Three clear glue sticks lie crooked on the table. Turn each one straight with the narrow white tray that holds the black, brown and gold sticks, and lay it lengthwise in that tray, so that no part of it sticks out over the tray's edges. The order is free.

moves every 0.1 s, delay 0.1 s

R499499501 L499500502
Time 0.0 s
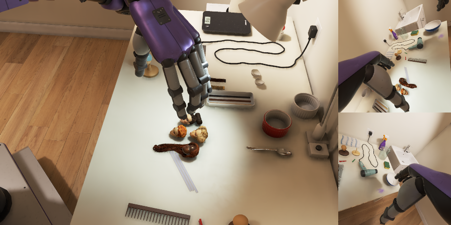C547 R427651306500600500563500422168t526482716i537682718m507683719r478684713l451681680e313579254 L498654417500600501436500577168t526518716i537318718m507317719r478316713l451319680e464652541

R499499501 L499499501i499500500m500503500
Li496500500m500534497r500518502l500504502
Li493500499m501577474r501572489l503539511
Li492500499m503595433r503603448l510593493
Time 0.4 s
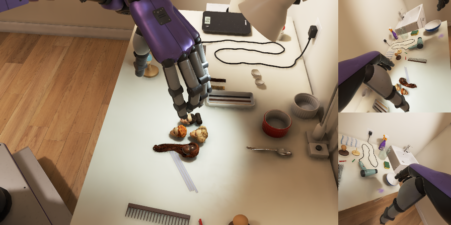C547 R427651306500600500563500422168t526482716i537682718m507683719r478684713l451681680e313579254 L498654417500600501436499577164t526518716i534318718m507338718r478327714l451322682e464652541

Li494500499m503568425r504588407l513606444
Lm503529446r503541418l508566419
Lr502508456l502518438
Lm501502489l500499473
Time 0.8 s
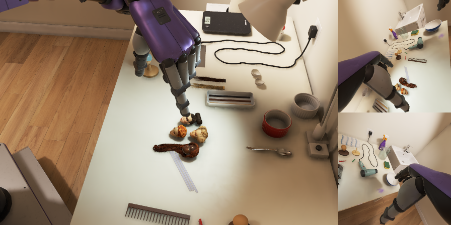C547 R427651306500600500563500422168t526482716i537682718m507683719r478684713l451681680e313579254 L498654417500600501436499577122t526519716i527318717m511424638r482430619l462432614e464652541

Lm500500492r501500497l501500492
Ll502501495
L499500500500499500500t500496501i499512502l501499497
L500503496499495499500t500488501i499520502
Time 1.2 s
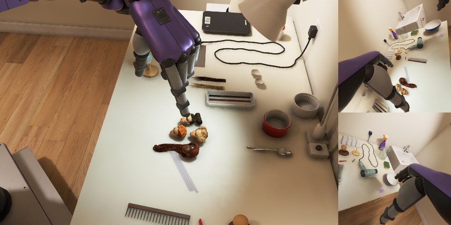C547 R427651306500600500563500422168t526482716i537682718m507683719r478684713l451681680e313579254 L498654417500600501436499577122t526519716i527319717m511424630r483430616l463432606e464652541

L500507492499490498500t500489501
L500511489499486498500t500487500i500513500
L501512487499484498500t499488500i500512500
L501512486499483497500t499487500i500513500
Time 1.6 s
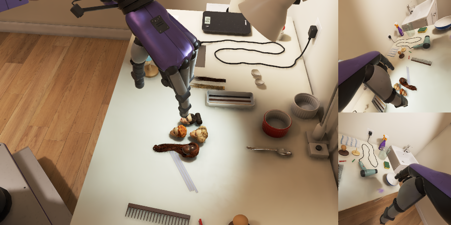C547 R427651306500600500563500422168t526482716i537682718m507683719r478684713l451681680e313579254 L498658413501600501424501565095t527504717i526341719m511424630r483430616l463431604e467649541

L501512486499484497500t500487500i500513500
L500510488498487497500t500488500i500513500
L500508491498489498500t500488500i500513500e522470487
L501507494498490499500t500488500i500512500e521470486
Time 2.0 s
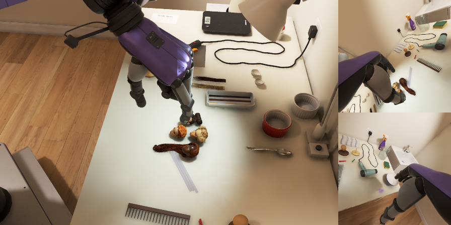C547 R427651306500600500563500422168t526482716i537682718m507683719r478684713l451681680e313579254 L499664406505600502410504543068t526486718i526360719m511424630r483430616l463431604e479632537

L502507494498491499500t500489500i500512494e519476485
L501506494498492499500t500489500i500512488e516487482
L501505495498493499500t500490500i500507491e512506477
L501504494498494499500t500490497i500503494e508526472
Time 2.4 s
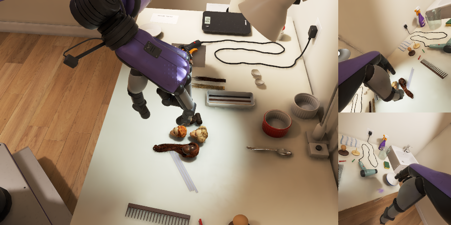C547 R427651306500600500563500422168t526482716i537682718m507683719r478684713l451681680e313579254 L500667403507600502405506531048t526474718i526375710m511424630r483430616l463431604e484624533

L500508492499491500500t500490491e507544461
L501511489499487499500t501495495e509544449
L500510487499488499500t500491502i501510497m500500497r500499497l500500498e511529452
L499507490500492499500t500501500i500500499m501500500r500499500l500501500e513506465
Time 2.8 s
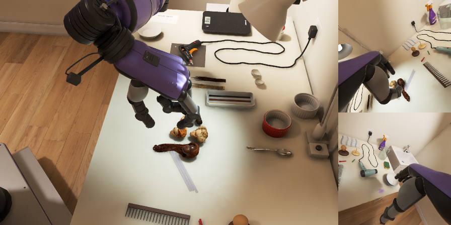C547 R427651306500600500563500422168t526482716i537682718m507683719r478684713l451681680e313579254 L501672398509600501401509513036t527463713i527378707m511424629r483430615l463431604e488636517

L500503494500494499500t500494495i500502500m500500501e514488476
L500503497500495500500t501488492i501507499m500500497r499500497l501500497e514480484
L499503496499496501500t500498494i500499500m499500501r499500500l500499500e512480486
L500503496499496501500t499504496i499496500m500500501l500500501e511480486
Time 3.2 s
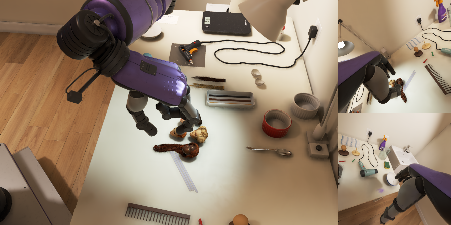C547 R427651306500600500563500422168t526482716i537682718m507683719r478684713l451681680e313579254 L501674396511599502401511504022t528452707i528384706m511424627r482430613l463432602e494628511

L500503497499496500500t499508498e511479485
L500503496499496500500r500500501e511480484
L500503496499495501500e510483482
L501503497500495501500e509484480
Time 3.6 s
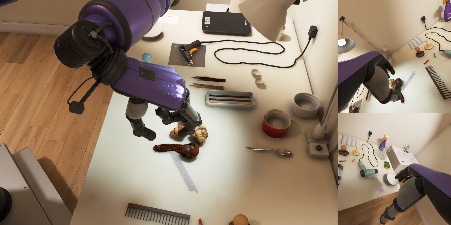C547 R427651306500600500563500422168t526482716i537682718m507683719r478684713l451681680e313579254 L502676394512599502401512496034t526460705i527376706m511424630r482430615l462432604e498618506

L500503497500495501500e509483480
L499504496500495501500e510482480
L500503496500495500500e509482478
L500506495500494500500e509482475
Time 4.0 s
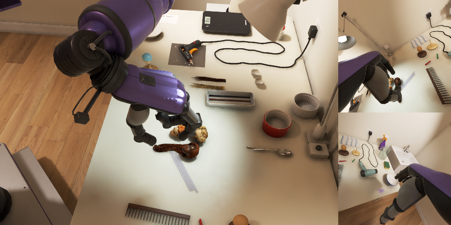C547 R427651306500600500563500422168t526482716i537682718m507683719r478684713l451681680e313579254 L502678392511599503401512489034t527460705i527376706m511424630r482430615l462432604e500612502

L500508494500493500500e509481470
L500511494500492500500e508482466
L501512494500491499500e508483466
L500519494500490499500e506489459
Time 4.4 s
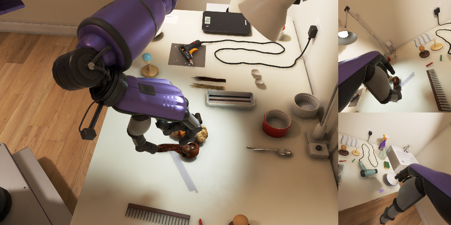C547 R427651306500600500563500422168t526482716i537682718m507683719r478684713l451681680e313579254 L503683389513599503404513475034t527460705i527376706m511424630r482430615l462432604e504601490

L500526494501488499500e506496456
L500527495501490499500e504503462
L500524498501493499500e502507471
L499513500
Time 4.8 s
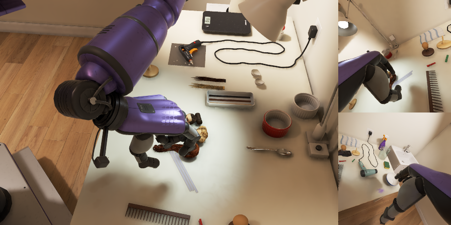C547 R427651306500600500563500422168t526482716i537682718m507683719r478684713l451681680e313579254 L504693387514599506409515462034t527460705i527376706m511424630r482430615l462432604e506600480

hold
L498498501500500501500
L499499501
hold
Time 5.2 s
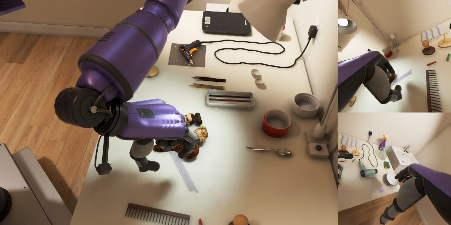C547 R427651306500600500563500422168t526482716i537682718m507683719r478684713l451681680e313579254 L503695387514599506409515460034t527460705i527376706m511424630r482430615l462432604e506601477

hold
hold
L498498501
hold
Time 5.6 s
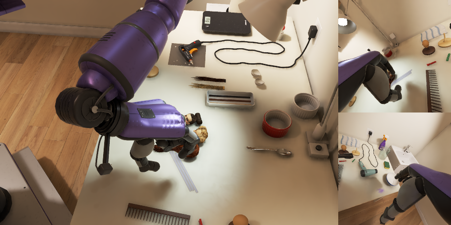C547 R427651306500600500563500422168t526482716i537682718m507683719r478684713l451681680e313579254 L503695387513599506409515460034t527460705i527376706m511424630r482430615l462432604e506601477

hold
L499499501
hold
hold
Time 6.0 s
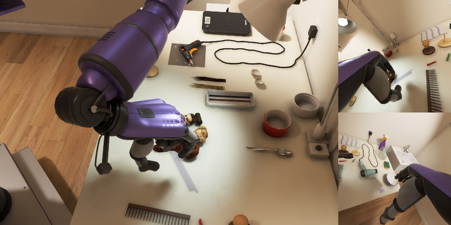C547 R427651306500600500563500422168t526482716i537682718m507683719r478684713l451681680e313579254 L503695387513599506409515460034t527460705i527376706m511424630r482430615l462432604e506601477

L499509501
L499520500
L499527500e500512486
L499525500e500510487
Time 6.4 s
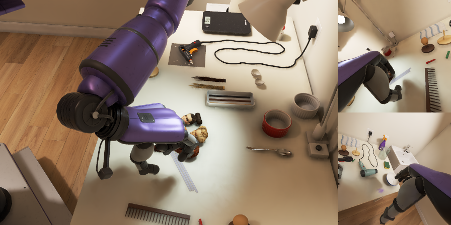C547 R427651306500600500563500422168t526482716i537682718m507683719r478684713l451681680e313579254 L503701387513599507409515460034t527460705i527376706m511424630r482430615l462432604e506603477

L498518501
L498511500
L498509501
L499509501
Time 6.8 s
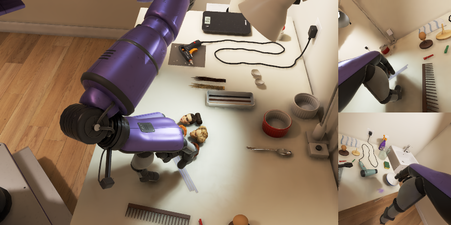C547 R427651306500600500563500422168t526482716i537682718m507683719r478684713l451681680e313579254 L503709387514599506409515460034t526460704i527376706m511424630r482430615l462432605e505607474

L500506501t500499499
hold
hold
Lt502502502
